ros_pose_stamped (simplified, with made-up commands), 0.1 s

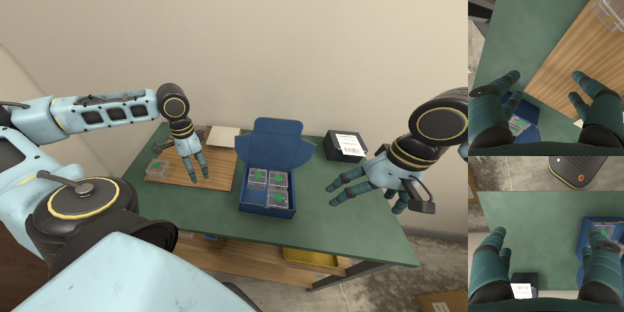R 457 -53 166, 0 0 -100, -51 86 0, 112, tips 19 -66 131, 19 66 131, -19 66 131, -19 -66 131. L 308 365 100, 1 -10 -99, 42 90 -9, 74, tips 19 45 131, 19 -45 131, -19 -46 131, -19 45 131. Base. Head 39 47. Camera 115 52 521, 53 43 -73, 63 -78 0
right_pose: {position: {x: 0.4572, y: -0.0528, z: 0.1656}, orientation: {x: 0.265, y: -0.964, z: 0.001, w: 0.001}}
right_gripper: {position: 0.1117}
right_thumb: {thumb_x: 0.0186, thumb_y: -0.0659, thumb_z: 0.1312}
right_index: {index_x: 0.0186, index_y: 0.0657, index_z: 0.1312}
right_middle: {middle_x: -0.0186, middle_y: 0.0657, middle_z: 0.1312}
right_ring: {ring_x: -0.0186, ring_y: -0.0657, ring_z: 0.1312}
left_pose: {position: {x: 0.3080, y: 0.3655, z: 0.1001}, orientation: {x: 0.213, y: 0.976, z: -0.048, w: 0.015}}
left_gripper: {position: 0.0740}
left_thumb: {thumb_x: 0.0186, thumb_y: 0.0451, thumb_z: 0.1308}
left_index: {index_x: 0.0186, index_y: -0.0451, index_z: 0.1311}
left_middle: {middle_x: -0.0186, middle_y: -0.0457, middle_z: 0.1312}
left_ring: {ring_x: -0.0186, ring_y: 0.0451, ring_z: 0.1310}
base: {forward: 0.0000, left: 0.0000, turn_left: 0.000}
head: {pan: 0.681, tilt: 0.815}

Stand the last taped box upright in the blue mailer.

right_pose: {position: {x: 0.4571, y: -0.0529, z: 0.1655}, orientation: {x: 0.265, y: -0.964, z: 0.001, w: 0.001}}
left_pose: {position: {x: 0.2797, y: 0.4343, z: 0.0991}, orientation: {x: 0.353, y: 0.935, z: -0.026, w: 0.005}}
left_thumb: {thumb_x: 0.0186, thumb_y: 0.0453, thumb_z: 0.1308}
left_index: {index_x: 0.0186, index_y: -0.0455, index_z: 0.1311}
left_middle: {middle_x: -0.0186, middle_y: -0.0461, middle_z: 0.1311}
left_ring: {ring_x: -0.0186, ring_y: 0.0455, ring_z: 0.1310}
base: {forward: 0.0000, left: 0.0001, turn_left: 0.000}
